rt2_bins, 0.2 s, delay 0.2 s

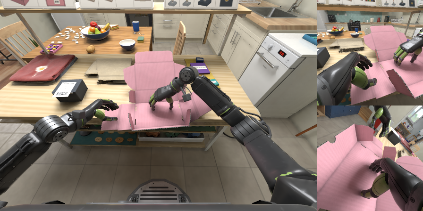R 488 -16 816, 1 1 -100, -1 100 1, 74, tips 15 0 124, 22 89 125, 4 89 125, -12 91 122, -27 90 109. L 420 198 866, 23 -61 -75, -97 -11 -21, 40, tips 15 -20 125, 21 -75 126, 4 -75 125, -12 -76 122, -28 -76 110. Base. Head 0 50. Camera 96 1 1302, 64 0 -77, 0 -100 0

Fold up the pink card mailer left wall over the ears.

0 128 128 128 128 128 128 65 128 128 128 128 128 128 128 128 128 128 128 128 128 128 128 106 132 125 143 105 109 146 128 128 128 128 128 128 128 128 128 128 128 128 128 128 128 128 128 128 128 128
